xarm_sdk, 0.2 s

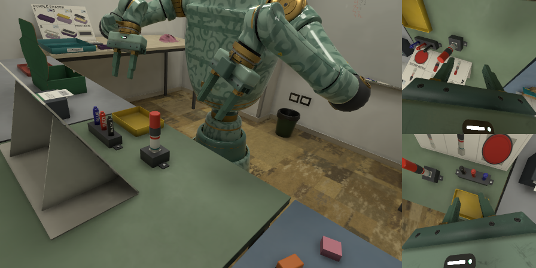R 469 -89 190, 38 21 -90, 47 -89 -1, 42. L 447 263 197, 31 -31 -90, 18 95 -26, 66. Base. Camera 883 601 420, -67 -56 -48, -67 73 9
right.set_servo_cartesian([469.1, -88.7, 189.6, -179.3, -25.5, 27.4])
right.set_gripper_position(325)
left.set_servo_cartesian([447.1, 262.7, 197.1, -163.6, 20.6, 175.4])
left.set_gripper_position(510)
base.move(0.0, 0.0, 0.0)

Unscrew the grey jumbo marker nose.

right.set_servo_cartesian([486.7, -94.1, 182.4, -180.4, -21.1, 21.3])
left.set_servo_cartesian([460.4, 217.4, 204.3, -168.4, 12.7, 171.5])
left.set_gripper_position(464)
base.move(0.0, 0.3, 0.0)
